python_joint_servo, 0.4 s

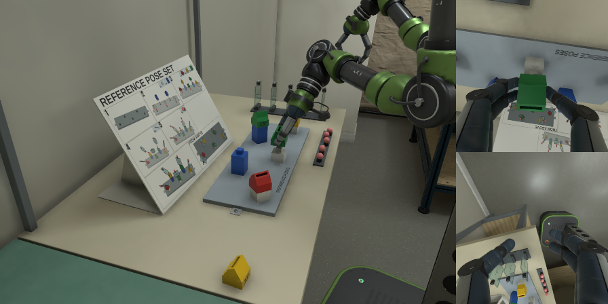R joints 41 -4 119 30 -90 142, 397 -412 181, -4 9 -99, -99 -10 3, 54, tips 0 -36 145, 12 35 146, -12 35 146. L joints -30 -17 112 -42 -107 -43, 385 167 88, 41 7 -91, -28 96 -5, 35, tips 0 26 145, 12 -26 146, -12 -26 146. Torso joints 769. Base. Camera -48 1041 550, 51 -72 -47, -82 -57 0
right.servo_j([0.711, -0.072, 2.083, 0.524, -1.570, 2.485])
right.gripper.move(0.054)
right.move_thumb(0.000, -0.036, 0.145)
right.move_index(0.012, 0.035, 0.146)
right.move_middle(-0.012, 0.035, 0.146)
left.servo_j([-0.528, -0.299, 1.962, -0.735, -1.862, -0.742])
left.gripper.move(0.035)
left.move_thumb(0.000, 0.026, 0.145)
left.move_index(0.012, -0.026, 0.146)
left.move_middle(-0.012, -0.026, 0.146)
torso.move(0.769)
base.move(0.000, 0.000, 0.000)

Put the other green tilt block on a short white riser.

right.gripper.move(0.055)
left.servo_j([-0.551, -0.294, 1.941, -0.761, -1.863, -0.757])
left.gripper.move(0.019)
left.move_thumb(0.000, 0.012, 0.141)
left.move_index(0.012, -0.014, 0.143)
left.move_middle(-0.012, -0.014, 0.143)
